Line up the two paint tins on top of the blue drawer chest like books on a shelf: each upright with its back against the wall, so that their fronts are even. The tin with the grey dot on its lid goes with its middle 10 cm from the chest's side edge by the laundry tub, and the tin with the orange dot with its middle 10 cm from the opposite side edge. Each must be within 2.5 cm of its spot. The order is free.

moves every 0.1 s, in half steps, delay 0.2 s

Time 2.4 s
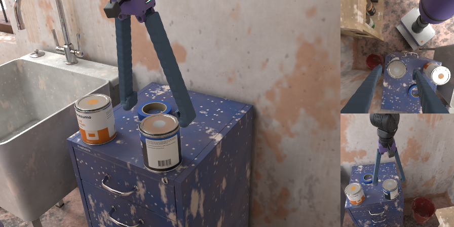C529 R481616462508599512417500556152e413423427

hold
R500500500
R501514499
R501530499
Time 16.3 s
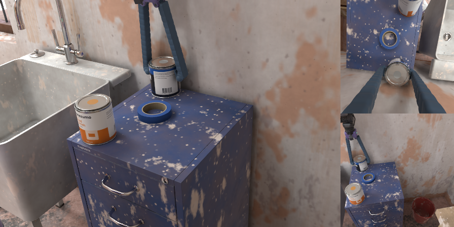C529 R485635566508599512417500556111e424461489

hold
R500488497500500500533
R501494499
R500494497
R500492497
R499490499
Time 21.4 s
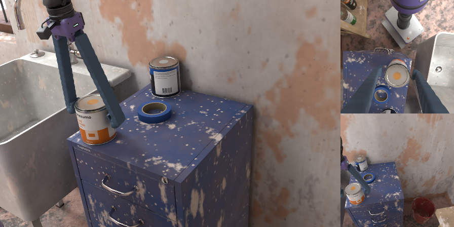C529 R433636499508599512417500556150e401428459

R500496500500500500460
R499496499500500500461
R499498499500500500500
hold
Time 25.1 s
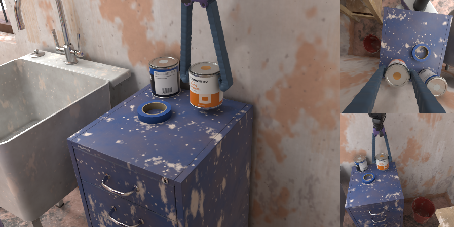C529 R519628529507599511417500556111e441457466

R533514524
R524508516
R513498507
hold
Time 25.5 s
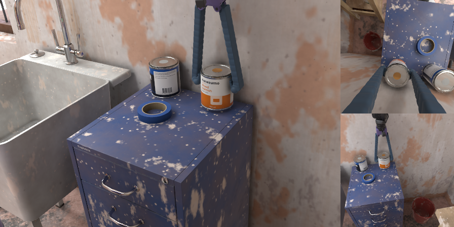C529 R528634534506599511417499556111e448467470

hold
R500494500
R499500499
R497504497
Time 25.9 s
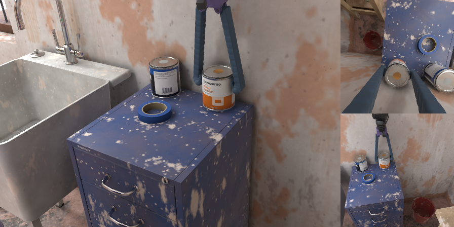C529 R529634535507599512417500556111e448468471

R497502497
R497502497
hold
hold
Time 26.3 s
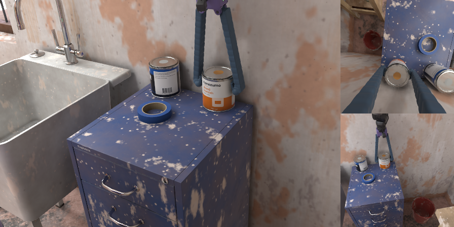C529 R529635535507599512417500556111e449468471

R500506497500500500533
R500504497
hold
hold
R499494499
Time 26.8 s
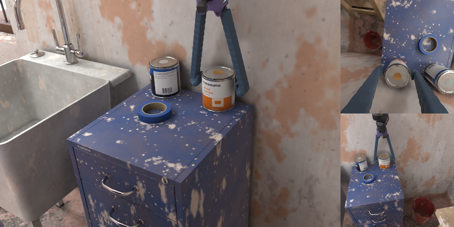C529 R529637535507599512417500556144e449469471

R499494499
R493480493
R489466483
R480444473
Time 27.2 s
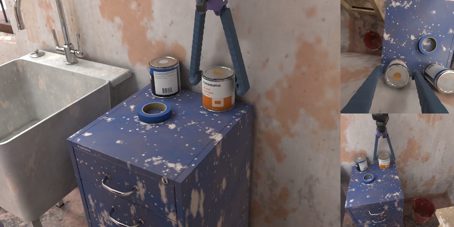C529 R528636534507599512417500555144e449468471

R471430467
R460422466
R448422472499500501517
R437428480
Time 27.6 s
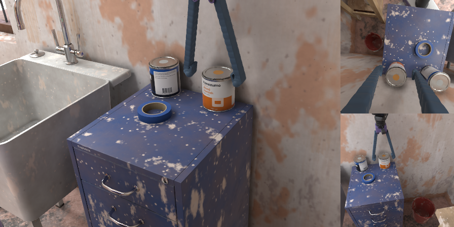C529 R523623529508599512417500556144e443458466

R427434486497500503521
R422444493
R418450498498500504513
R419456502
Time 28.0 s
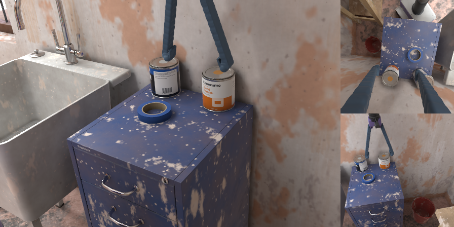C529 R509608525509599512417501556174e430444459

R426460501500500503505
R446470501
R465480500
R484490501
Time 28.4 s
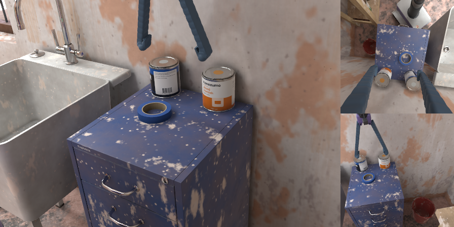C529 R492599525509599512417501556190e416433455

hold
hold
hold
hold
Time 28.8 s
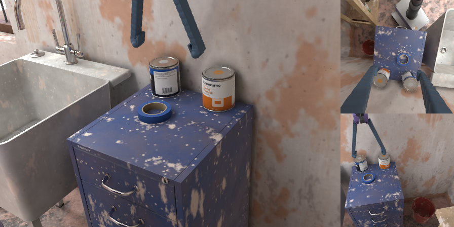C529 R489598525508599512417500556190e413431454

hold
hold
hold
hold
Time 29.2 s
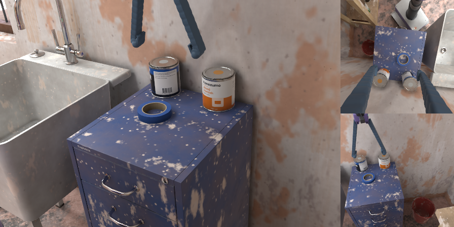C529 R489598525507599512417499556190e413431454

hold
hold
hold
hold
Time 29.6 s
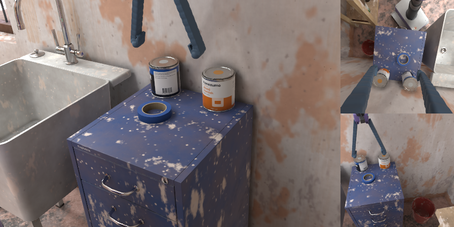C529 R489598525507599512417499556190e413431454

done
